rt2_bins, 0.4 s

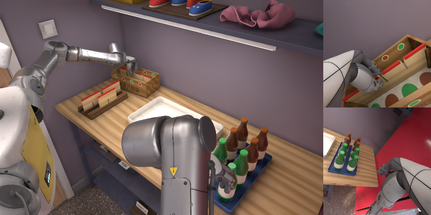R 482 -276 1216, 0 0 -100, 100 0 0, 104, tips 9 -10 133, 25 112 135, 7 113 135, -11 113 131. L 585 809 952, 5 4 -100, -81 -58 -6, 0, tips 17 -42 134, 26 -57 135, 7 -57 135, -11 -46 60. Base. Camera 302 -557 1694, 26 76 -60, 94 -34 -2

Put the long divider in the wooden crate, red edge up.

0 128 128 128 128 128 128 0 128 128 128 128 128 128 128 128 128 128 128 128 128 128 120 128 128 128 255 127 128 128 128 128 128 128 128 128 128 128 128 128 128 128
